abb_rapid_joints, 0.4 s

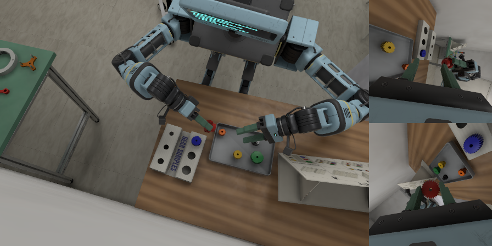R joints 127 28 -57 95 -77 66 96, 574 9 978, 15 82 -55, -41 -46 -79, 43. L joints 129 59 -66 112 -68 52 63, 562 144 960, 36 -80 -48, -2 -53 85, 56. Torso joints 195. Base. Camera 887 71 1792, -34 -16 -93, -34 94 -3
T_ROB_R: MoveAbsJ [127.0,28.4,-57.4,95.0,-77.3,66.4,96.4], vmax, fine, tool0;
T_ROB_R: g_MoveTo 42.8;
T_ROB_L: MoveAbsJ [129.3,59.0,-66.2,111.7,-68.3,52.0,62.9], vmax, fine, tool0;
T_ROB_L: g_MoveTo 55.7;
Set_torso [195.1];
Set_base [0.0,0.0,0.0];

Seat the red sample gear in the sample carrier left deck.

T_ROB_R: MoveAbsJ [130.3,25.7,-61.7,90.1,-78.9,75.5,84.0], vmax, fine, tool0;
T_ROB_R: g_MoveTo 32.9;
T_ROB_L: MoveAbsJ [134.8,57.9,-72.3,111.5,-76.4,63.8,62.6], vmax, fine, tool0;
T_ROB_L: g_MoveTo 59.7;
Set_torso [196.3];
Set_base [0.0,0.1,0.0];
